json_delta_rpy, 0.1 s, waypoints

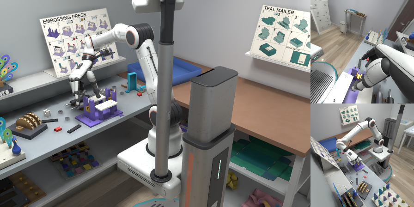R 518 78 129, -34 1 -94, -3 100 2, 76, tips 21 2 179, 28 136 180, 7 64 133, -14 57 94, -31 56 84. Base. Camera -752 971 889, 60 -66 -46, -73 -68 2

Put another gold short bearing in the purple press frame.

{"arm": {"position": {"x": 1.5, "y": -1.2, "z": -0.3}, "rotation": {"roll": 0.1, "pitch": -0.1, "yaw": -0.1}, "grip": 0.73, "thumb": {"thumb_x": -0.5, "thumb_y": -17.8, "thumb_z": -3.9}, "index": {"index_x": -6.5, "index_y": 12.8, "index_z": -4.1}, "middle": {"middle_x": 2.4, "middle_y": -1.7, "middle_z": -26.8}, "ring": {"ring_x": 0.0, "ring_y": 0.1, "ring_z": -0.3}, "little": {"little_x": 0.2, "little_y": 0.0, "little_z": 0.0}}, "base": {"forward": 0.4, "left": -0.8, "turn_left": -0.1}}
